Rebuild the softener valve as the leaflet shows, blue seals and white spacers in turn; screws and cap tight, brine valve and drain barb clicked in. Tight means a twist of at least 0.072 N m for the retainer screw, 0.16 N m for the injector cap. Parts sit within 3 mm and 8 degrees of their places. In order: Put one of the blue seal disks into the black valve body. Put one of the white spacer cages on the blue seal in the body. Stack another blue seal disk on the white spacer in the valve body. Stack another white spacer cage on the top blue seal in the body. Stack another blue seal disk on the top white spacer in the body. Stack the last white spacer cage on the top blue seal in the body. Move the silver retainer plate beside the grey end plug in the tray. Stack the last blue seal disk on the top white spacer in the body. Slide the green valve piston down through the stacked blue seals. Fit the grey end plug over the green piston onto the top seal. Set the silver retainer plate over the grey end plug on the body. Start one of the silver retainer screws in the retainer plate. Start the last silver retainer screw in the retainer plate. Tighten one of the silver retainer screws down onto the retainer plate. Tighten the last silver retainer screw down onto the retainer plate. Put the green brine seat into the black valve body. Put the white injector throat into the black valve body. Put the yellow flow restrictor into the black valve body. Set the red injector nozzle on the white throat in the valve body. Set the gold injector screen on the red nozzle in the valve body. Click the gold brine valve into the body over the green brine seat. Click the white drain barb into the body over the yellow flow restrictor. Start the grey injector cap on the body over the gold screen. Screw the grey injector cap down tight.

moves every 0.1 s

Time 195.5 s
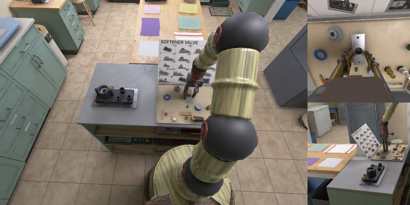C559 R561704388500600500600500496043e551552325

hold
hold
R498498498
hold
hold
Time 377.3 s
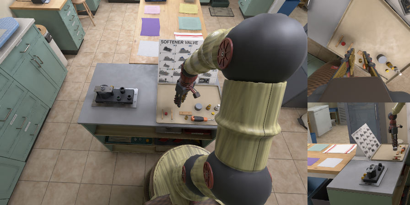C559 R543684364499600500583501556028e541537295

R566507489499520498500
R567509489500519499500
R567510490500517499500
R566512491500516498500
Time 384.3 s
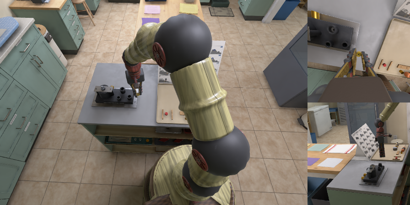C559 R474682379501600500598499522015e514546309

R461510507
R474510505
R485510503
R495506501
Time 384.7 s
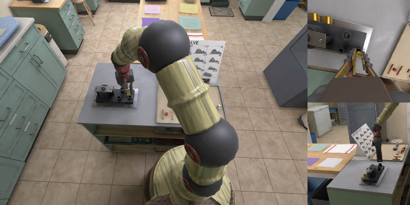C559 R462686381500600500598500522015e507551313

R500502500
R501498500
hold
hold
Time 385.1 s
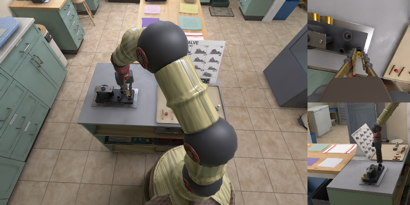C559 R461687381500600500598500522015e507551314

hold
hold
R503498500
hold
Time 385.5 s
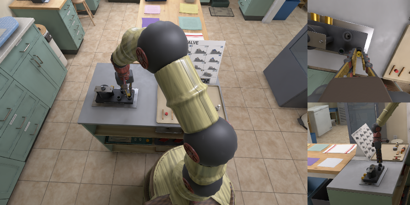C559 R462687381500600500598500522015e507551314

hold
hold
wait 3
R501503499
R501508499
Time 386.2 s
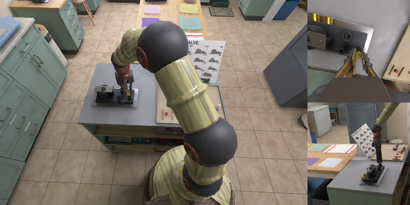C559 R462688381500600500598500522015e507551314

R501510499
R501506500
R502502499
hold
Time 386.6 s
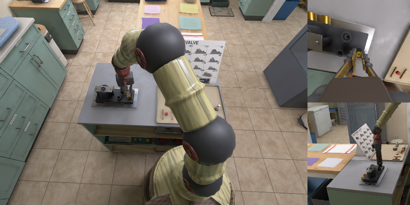C559 R462691381500600500598500522015e506553315

hold
hold
hold
R501499500500500500510
R501499499500500500507
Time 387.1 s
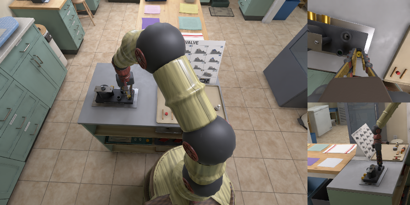C559 R462691381500600500598500522015e506553316

hold
R501498499
hold
hold
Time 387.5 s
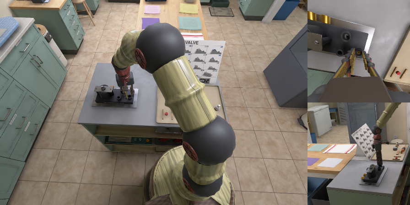C559 R462691381500600500598500522023e506553316

hold
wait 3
R503489499500500500506
R506480497500501500500
R518476492500510500500
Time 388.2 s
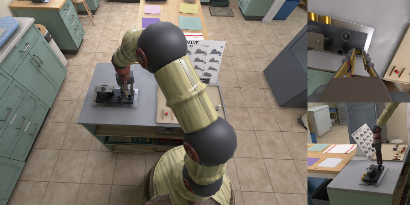C559 R462689381500600500598500522022e507551314

R532480486500521500500
R544486482500534500500
R550491480500544500500
R550498479499550499500
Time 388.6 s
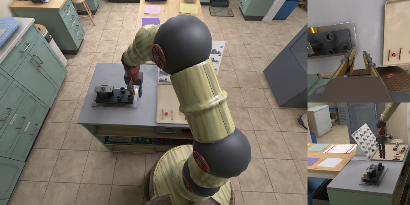C559 R477682375499600500598501479029e517544306

R547501480500551499500
R544504481500551499500
R544505481500551499500
R545507481499552499500
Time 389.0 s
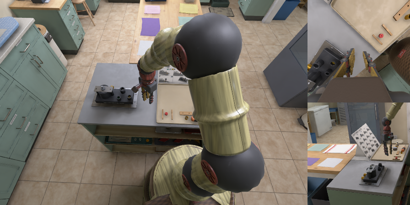C559 R493684368500600501567501426029e525540300

R546510481499551500500
R546515481500548500500
R545519481500543499500
R538522483500532499500
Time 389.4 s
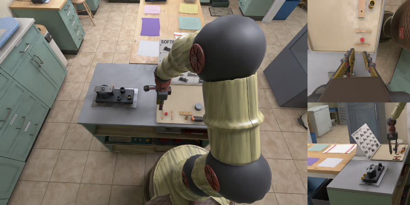C559 R511689361499600500504500400029e531539298

R529524487500520499500
R517521493500509499500
R509516497
R503508498
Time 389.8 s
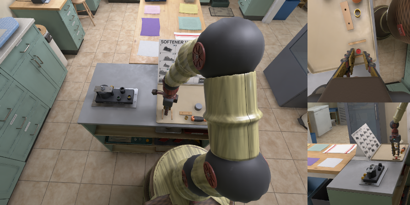C559 R521698357499600500479500402029e533542302

hold
hold
hold
R501499500
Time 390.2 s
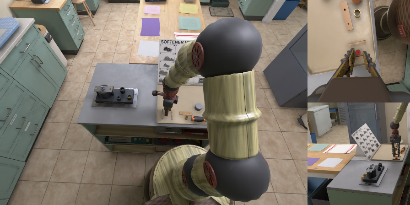C559 R521700356500600500479500402028e533543302

hold
hold
hold
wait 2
R500505500
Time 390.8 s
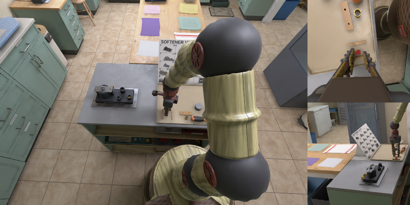C559 R521700356500600500479500402029e533543302

R500512500
R500514500
R501510500
R501505499
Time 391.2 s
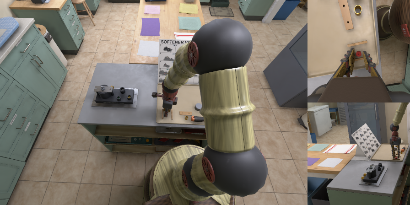C559 R521705357500600500479500402029e532546306

hold
hold
R501498499
hold
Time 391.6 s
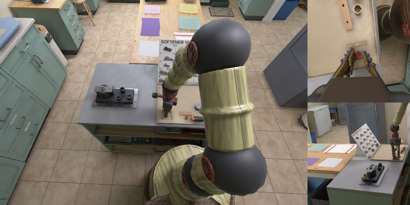C559 R521706357500600500479500402029e532546307

R501498500500500500485
hold
hold
hold
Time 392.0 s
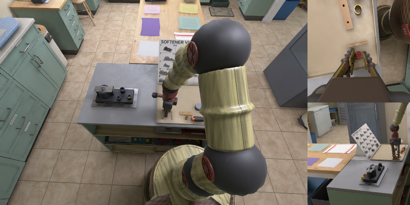C559 R521706357500600500479500402025e532546307

hold
hold
R501499499
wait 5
R501499498
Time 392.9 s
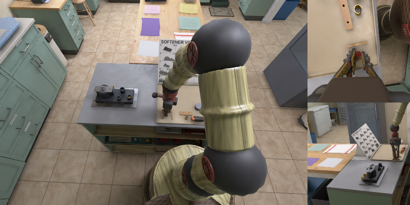C559 R521706357500600500479500402017e532546307

hold
hold
hold
R499489500
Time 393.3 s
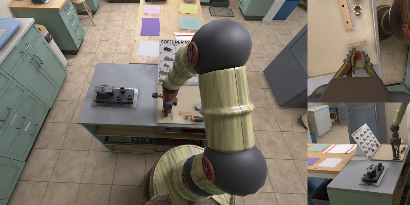C559 R521705356500600500479500402017e532546306

R496477501
R485466508
R473463514
R459465522
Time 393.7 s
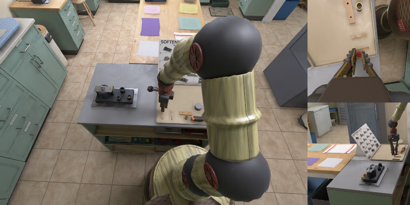C558 R513693361500600500479500402017e531541301

R451470526
R446477528
R444481529
R444484529
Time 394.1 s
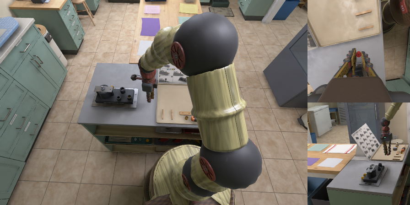C559 R492684372501600500479500402017e524541303

R444486529
R443490529
R443493530
R445497529
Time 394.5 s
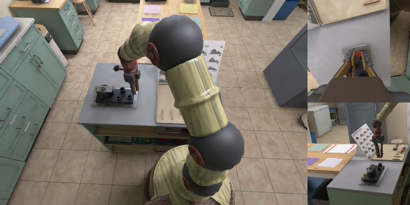C559 R471680382501600499479500402017e513547311

R448500528
R456504523
R465507518
R478510511
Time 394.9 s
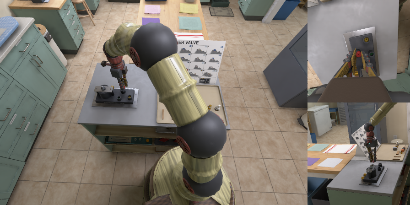C559 R452682392501600499479499402017e503555319

R489511506
R497507502
hold
hold
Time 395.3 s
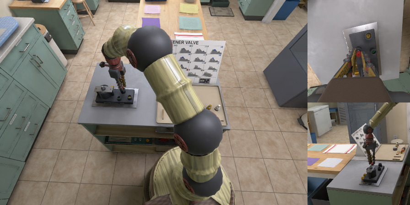C559 R449685393500600500479500402017e500558321

hold
hold
R501502499
R502505499
R502507499
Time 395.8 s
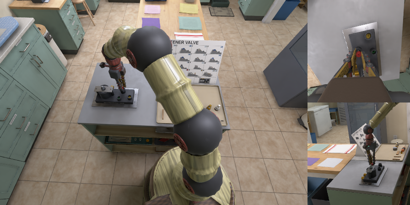C559 R449686393500600500479500402017e500559322

R502505499
R501502499
hold
hold
hold
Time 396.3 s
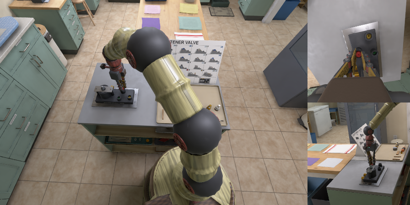C559 R450688393500600500479500402017e499560322

hold
R501498499500500500510
R501498499500500500507
hold
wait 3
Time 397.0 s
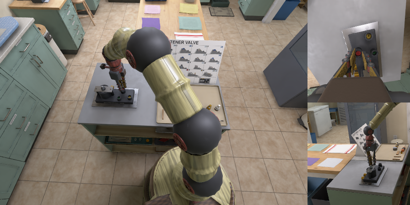C559 R449688393500600500479500402027e499560322

hold
hold
hold
hold
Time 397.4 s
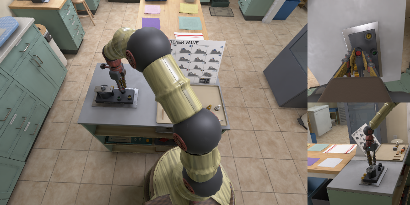C559 R450688393500600500479500402025e499560322

hold
hold
hold
R502498499
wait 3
R503489499500500500504
R508480496
R523476490500499500500
